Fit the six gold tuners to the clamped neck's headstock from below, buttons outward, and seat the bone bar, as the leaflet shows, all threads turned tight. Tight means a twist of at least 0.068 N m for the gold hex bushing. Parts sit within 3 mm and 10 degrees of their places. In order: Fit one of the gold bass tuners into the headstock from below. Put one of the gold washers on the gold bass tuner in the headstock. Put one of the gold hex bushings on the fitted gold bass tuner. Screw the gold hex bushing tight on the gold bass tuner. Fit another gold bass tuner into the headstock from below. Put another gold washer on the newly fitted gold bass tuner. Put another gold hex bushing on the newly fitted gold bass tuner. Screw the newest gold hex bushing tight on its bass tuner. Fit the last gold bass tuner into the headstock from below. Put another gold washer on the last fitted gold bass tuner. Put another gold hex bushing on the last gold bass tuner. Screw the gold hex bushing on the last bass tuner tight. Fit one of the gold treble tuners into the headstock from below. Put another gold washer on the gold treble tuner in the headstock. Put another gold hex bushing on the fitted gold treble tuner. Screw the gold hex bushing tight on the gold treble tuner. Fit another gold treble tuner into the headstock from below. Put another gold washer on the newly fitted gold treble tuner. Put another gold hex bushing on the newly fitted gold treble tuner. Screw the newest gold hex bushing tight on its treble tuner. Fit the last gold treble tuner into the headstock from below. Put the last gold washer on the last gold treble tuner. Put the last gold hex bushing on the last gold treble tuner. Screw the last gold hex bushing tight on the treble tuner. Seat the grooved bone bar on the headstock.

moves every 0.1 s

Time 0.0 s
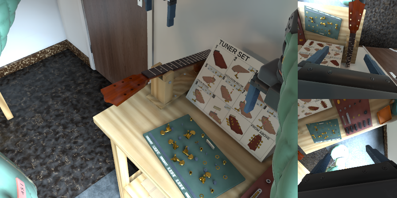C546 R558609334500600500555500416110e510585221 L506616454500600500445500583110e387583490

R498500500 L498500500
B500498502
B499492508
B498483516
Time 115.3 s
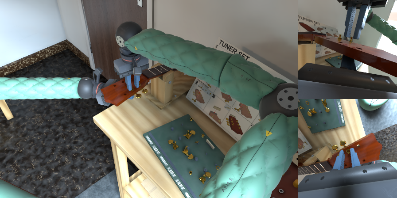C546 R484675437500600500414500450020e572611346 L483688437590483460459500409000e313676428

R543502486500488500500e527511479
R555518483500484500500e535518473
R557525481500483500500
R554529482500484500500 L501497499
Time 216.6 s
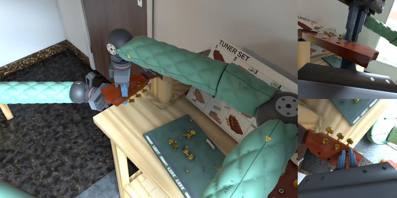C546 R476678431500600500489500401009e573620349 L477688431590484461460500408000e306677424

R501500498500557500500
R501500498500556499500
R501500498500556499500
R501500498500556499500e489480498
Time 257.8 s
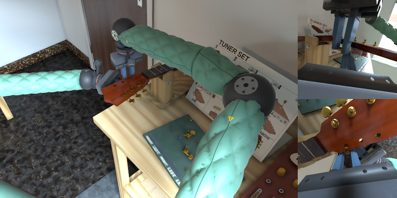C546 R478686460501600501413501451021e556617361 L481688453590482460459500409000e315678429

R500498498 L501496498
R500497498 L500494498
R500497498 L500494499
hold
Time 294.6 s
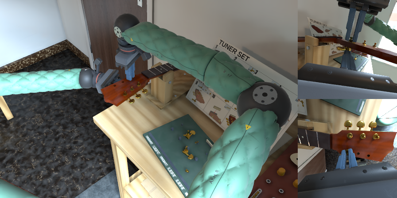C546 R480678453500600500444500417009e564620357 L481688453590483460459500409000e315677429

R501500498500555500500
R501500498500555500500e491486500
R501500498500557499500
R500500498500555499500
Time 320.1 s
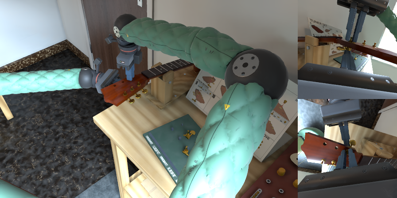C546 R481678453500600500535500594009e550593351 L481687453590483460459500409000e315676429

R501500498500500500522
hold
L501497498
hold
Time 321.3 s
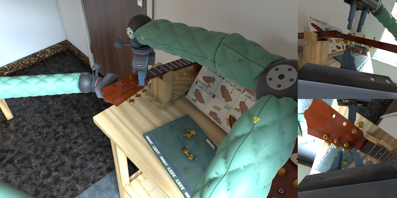C546 R495674441500600500509500600031e566592338 L479693451590482460459500409000e314680428

R556528467500471500500 L486512488500500499500
R553535472500471500500e543531476 L488508491
R552540476499472500500e539533478 L492506494
R550544479499472500500e535535481 L497502496
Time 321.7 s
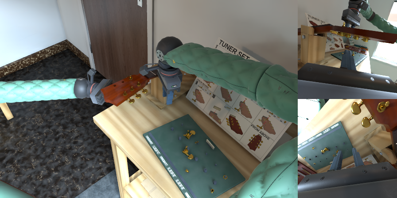C546 R518687429500600500468500595031e585604326 L474696447590481460459500409000e309682425

R549547482500472500500e532537482
R546549484500472500500e529538484
R541547487500474500500e524535487
R531541490500478500500e516528493
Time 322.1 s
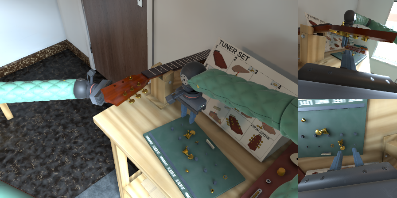C546 R535705423500600500437500578031e598618317 L474697447590481460459500409000e309682425

R519529494500485500500e509520498
R509516496500492499500
R503505498
hold
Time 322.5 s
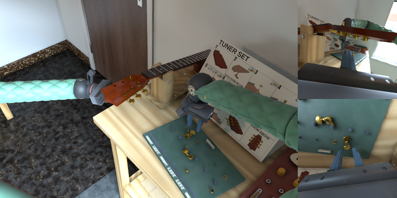C546 R542715421500600500424500564031e600623316 L474697447590481460459500409000e309682425

hold
hold
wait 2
R500506499
R500511499
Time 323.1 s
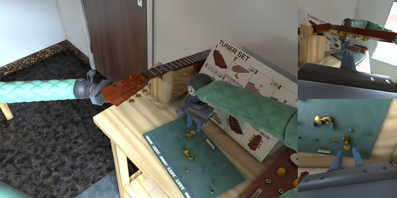C546 R542716421500600500424501565031e600623316 L474697447590481460459500409000e309682425

R501517499501501501500
R501518499
R501514498500501500500
R500509498
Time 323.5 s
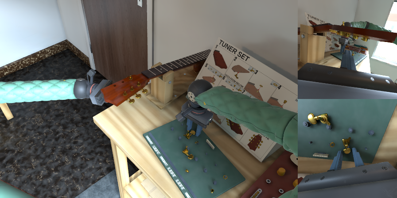C546 R542723421500600500425500566031e601626317 L474697447590481460459500409000e309682425

R500504499
hold
hold
hold
R500500499500500500469
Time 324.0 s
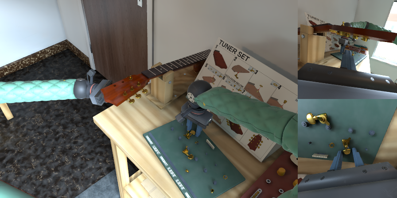C546 R542723421500600500425500566031e601627317 L474697447590481460459500409000e309682425

hold
hold
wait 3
R500497499
R499490499501499500500
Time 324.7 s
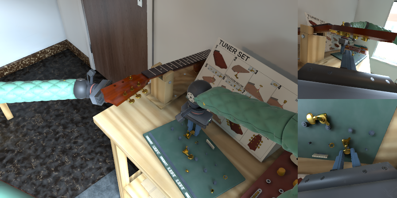C546 R542723421500600500425500566021e601627318 L474697447590481460459500409000e309682425

R492476501501494500500
R482462504500487500500e491485507
R470452508500480500500e484481515
R461448511500476500500e480479519
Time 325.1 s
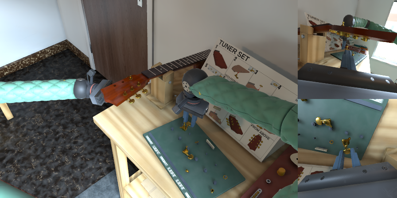C546 R535709424500600500415500552021e598620319 L474697447590481460459500409000e309681425

R456449513500474500500
R454450515500474501500
R453453516500474501500
R452455517500475500500
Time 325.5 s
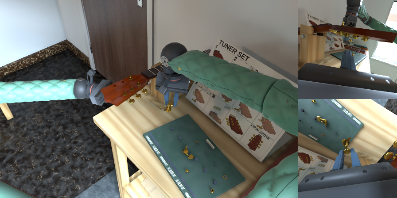C546 R518690429500600500402500522021e588613328 L474697447590481460459500409000e309682425

R450458519500475500500e466487534
R446461521500474500500e462489536
R444468524500474500500e459494539
R442476526500474500500e456500542
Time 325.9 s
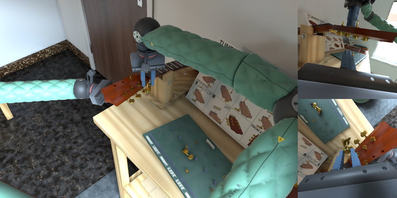C546 R494672439500600500402500481021e574607341 L474697447590481460459500409000e309682425

R442489530500474501500e453506545
R443503533501474501500
R450520534501474500500
R458535531501475500500
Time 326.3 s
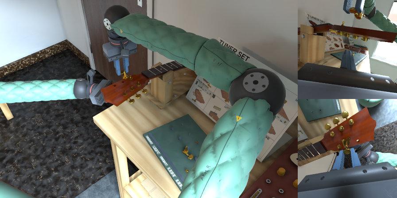C546 R471672453500600499416500445021e555611359 L474697447590481460459500409000e309682425

R472542523501482500500
R486542512501489501500
R498536502
R505528494
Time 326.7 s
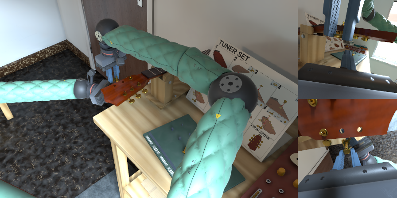C546 R463687460500600499428499431021e549622367 L474697447590481460459500409000e309682425

R511516489500500500500e508506498
R514508486
R513502487
R510501490
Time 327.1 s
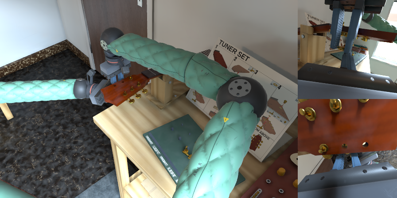C546 R467693455500600500428499431021e554623365 L474697447590481460459500409000e309681425

hold
hold
hold
hold
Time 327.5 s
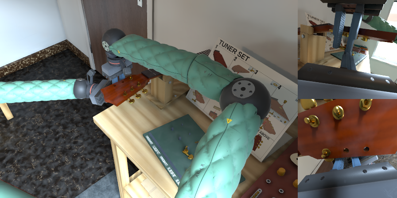C546 R468693455500600499428499431021e555623364 L474697447590481460459500409000e309682425

R501497498 L501497499
R501495498501500500500 L501494499501499500500
R501492499 L500490498e502493502
R501490499500501499500 L500488498e501491502
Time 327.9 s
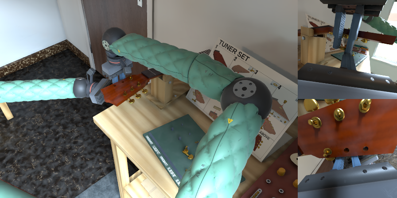C546 R469691454500600500428500431021e556622363 L474695447590481461460501408000e309680425

R502489500500507500500 L500487499e502494502
R503491500500512500500 L500488499
R504492500500512500500 L500489499
R503493500500509500500 L501491498
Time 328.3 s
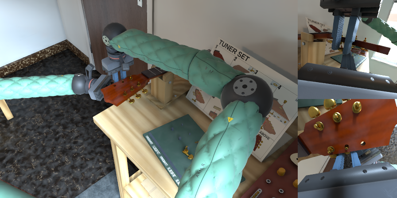C546 R470687455500600500421500439021e555619362 L474690447590481461460501408000e308678425

R502496499500505500500
hold
hold
R501499499 L500498499
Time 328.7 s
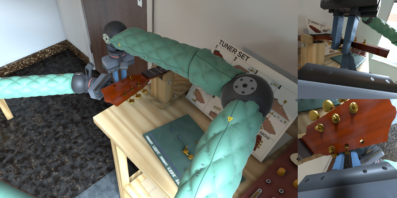C546 R470686455500600500417500444021e555618362 L474688447590481461460501408000e308677425

R501497499 L500496499
R501496499 L501494499
L501494498
R500499498
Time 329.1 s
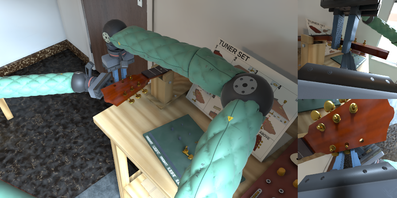C546 R470685455500600500417500444021e555618362 L474688447590482461460500408000e308677425

hold
hold
hold
hold
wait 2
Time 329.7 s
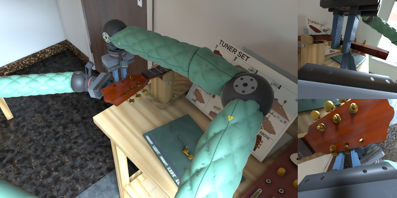C546 R470685455500600500417500444021e555617362 L474688447590483461460501408000e307676425

R501500498500500500510
R501500498500500500504 L501496498
L501497498
hold
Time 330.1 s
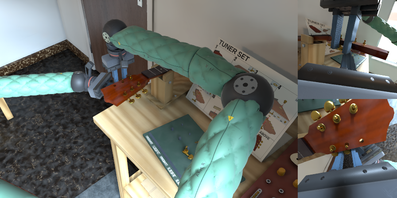C546 R470684455500600500417500444025e555617362 L474688447590483461460501408000e307676425

L501498498
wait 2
L500498499499500499500
R500500498
R499500498
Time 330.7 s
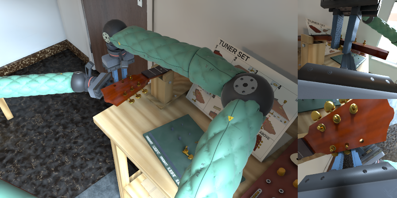C546 R470685455500600500417500444025e555617362 L474688447590482461460500408000e308677425

R499494498 L501497498
R500484498
R505472496500500499500 L501496498
R512465491498500498500
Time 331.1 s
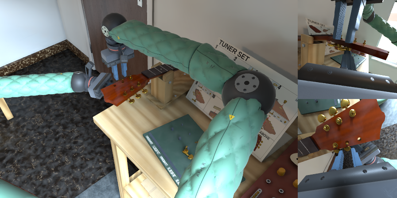C546 R471677454501600499417500444025e555615361 L474688447590483461460500408000e308677425

R526470483496500497500
R543483473494500496500e521491481
R554501467493500496500e530498477
R556511465493500496500
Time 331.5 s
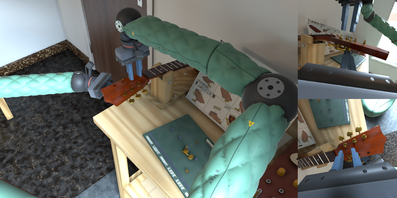C546 R489672444506599491417500444025e564610352 L474688447590483461460500408000e308676425

R555520465493500495500
R553524466492500495500 L500497499
R551528467492500495500e527512481
R552531467493500495500e526512480
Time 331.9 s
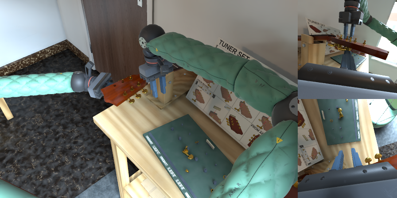C546 R510682430513597481417500444025e577613341 L474688447590483461460500408000e307676425

R550533468493500495500e524514481
R549535469493500495500e523517483
R546537471493500495500e520518486
R545541471493500495500e519519487
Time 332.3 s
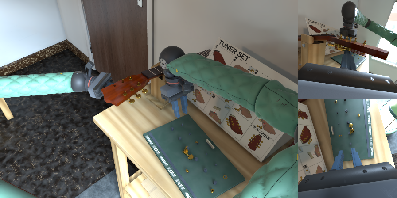C546 R530697418519594472417500444025e588618332 L474688447590483461460500408000e307677425

R540546472493499495500e516522491
R535548476493500495500e512523496
R525543482494500496500e506522503
R513532490496500497500e501516507
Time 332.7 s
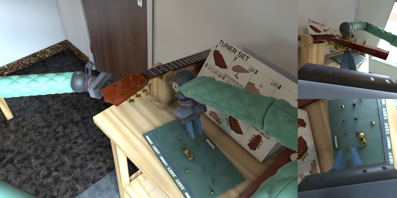C546 R542713410524590464417500444025e594626328 L474688447590483461460500408000e307677425

R504519495
hold
hold
R500500499
hold
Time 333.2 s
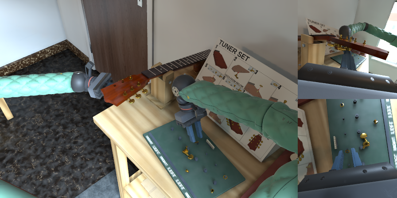C546 R543718409525589462417500444025e594628329 L474688447590483461460500408000e307677425

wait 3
L501496498
hold
hold
R502502498500500500494
R502505497
R503508496
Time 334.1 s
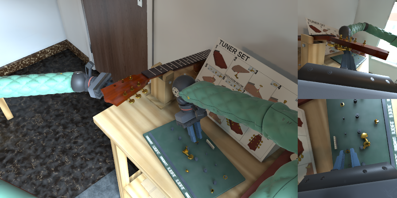C546 R544719409525589462417500444019e594629329 L474688447590483461460500408000e307676425

R503509495 L500497498
R503508496
R501505497
R500503498
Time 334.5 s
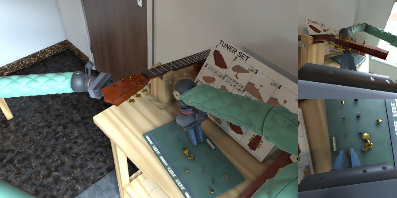C546 R544722408525589462417500444019e595630329 L474688447590483461460500408000e307677425

hold
hold
hold
R501500498500500500493
hold
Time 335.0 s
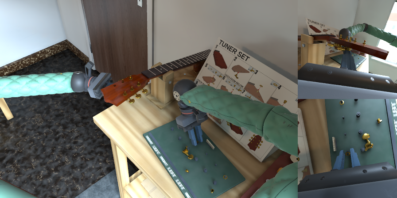C546 R545722408526589462417500444019e595631329 L474688447590483461460500408000e307677425

hold
hold
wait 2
R499498500
R497493502
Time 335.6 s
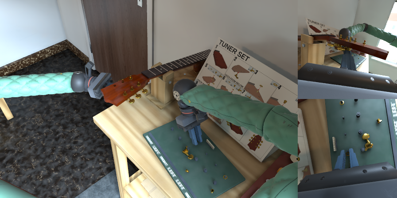C546 R544722408525589462417500444014e595630329 L474688447590483461460500408000e307677425

R490481507503500502500
R482470512506500504500
R471460517509500506500e492485504 L501496498
R463457519511500507500e490484506
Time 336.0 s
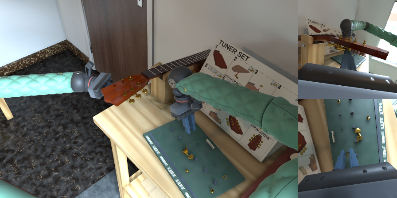C546 R535708414520594471417500444014e593626329 L474688447590483461460500408000e307677425

R457457520512500508500e489485507
R456460520512500508500
R455461520512500508500
R454462520511500508500 L501497499
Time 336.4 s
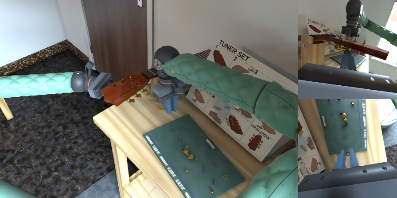C546 R516691424509599487417501444014e589619331 L474688447590483461460500408000e307677425

R453463520511500509500e484491515
R452465521511500508500e481490517
R450466523508500505500e473489525
R449470524504500503500e464489533
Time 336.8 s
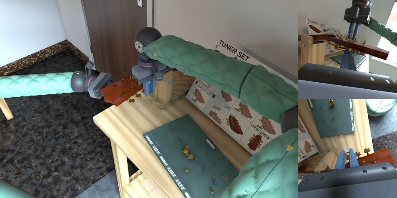C546 R496677433501600499417500444014e581614338 L474688447590483461460500408000e307677425

R447475526
R449482527
R458496524
R471508519
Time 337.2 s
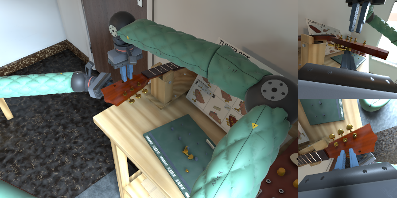C546 R477672444500600500417500444014e565610351 L474688447590482461460500408000e308677425

R485512510
R495508503 L501496498
hold
R501501498
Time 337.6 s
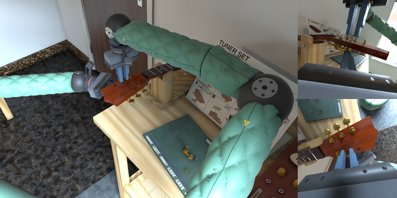C546 R474675446500600500417500444014e562612355 L474688447590483461460500408000e308677425

hold
hold
hold
R500502498 L501497498
R500504498
